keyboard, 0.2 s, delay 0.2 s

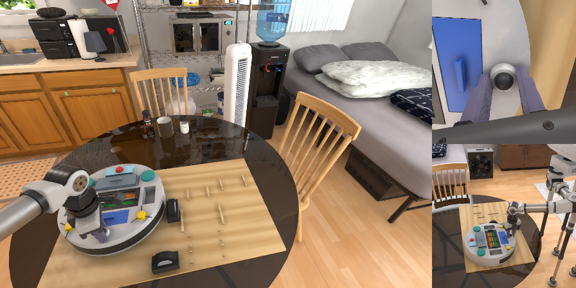R -335 563 308, 0 100 1, 44 1 -90, 30. Base. Camera 657, 0 61 79, 100 0 0

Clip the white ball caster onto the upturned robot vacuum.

> r2 z10
